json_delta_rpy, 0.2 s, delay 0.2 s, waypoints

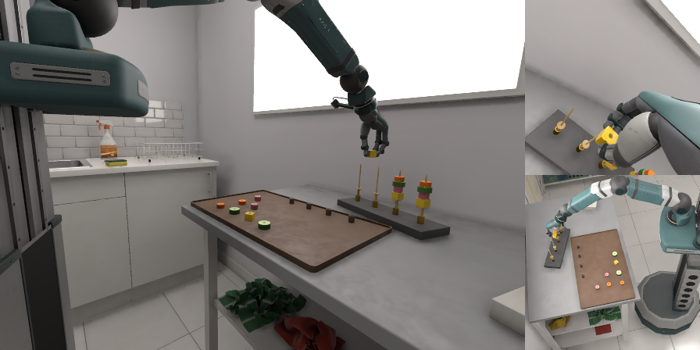R 797 55 209, -1 6 -100, 100 -3 -1, 20, tips 15 29 124, 24 65 125, 6 64 125. Base. Camera 185 -549 257, 37 92 -16, 93 -37 2

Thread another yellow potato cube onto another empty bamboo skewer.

{"arm": {"position": {"x": 32.8, "y": -8.3, "z": 3.5}, "rotation": {"roll": 0.2, "pitch": -0.4, "yaw": -0.8}, "grip": 0.06, "thumb": {"thumb_x": 1.0, "thumb_y": 5.5, "thumb_z": -1.3}, "index": {"index_x": -0.5, "index_y": -2.1, "index_z": -0.5}, "middle": {"middle_x": -0.1, "middle_y": -2.3, "middle_z": -1.0}}}
